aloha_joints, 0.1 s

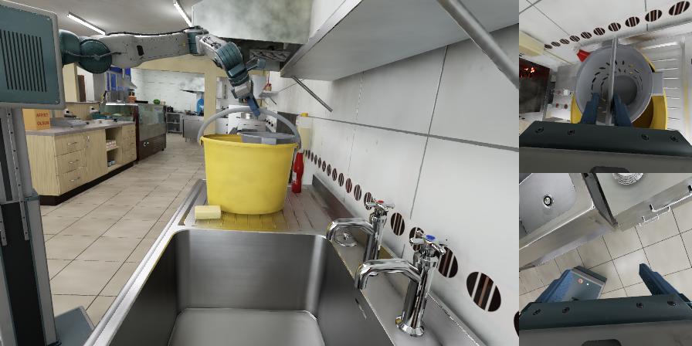R joints 45 7 72 22 -111 159, 723 -245 1084, 9 26 -96, 44 -88 -19, 110. L joints -11 108 112 64 -87 65, 456 658 1272, 6 64 -77, 62 -63 -47, 22. Torso joints 916. Camera 1145 -74 1283, -65 72 -24, 73 68 7
[-0.191, 1.880, 1.953, 1.123, -1.526, 1.143, 0.20, 0.781, 0.117, 1.255, 0.382, -1.935, 2.772, 1.00, 0.916]

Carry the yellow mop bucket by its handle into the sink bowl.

[-0.145, 1.822, 1.950, 1.077, -1.577, 1.102, 0.20, 0.781, 0.119, 1.253, 0.385, -1.933, 2.770, 1.00, 0.916]
